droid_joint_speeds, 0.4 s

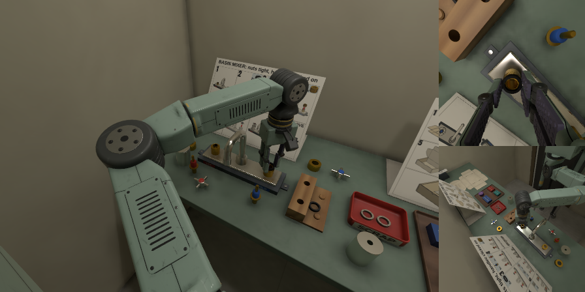R joints -69 101 81 101 77 96 101, 700 145 80, 0 0 -100, -71 71 0, 29. Torso joints 583. Base. Head 31 40. Camera 229 44 523, 66 40 -64, 52 -86 0

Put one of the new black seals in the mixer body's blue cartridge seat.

[0.00, 0.00, 0.00, 0.00, 0.00, 0.00, 0.00, 0.67, 0.000, 0.000, 0.000, 0.000, 0.00, 0.00]
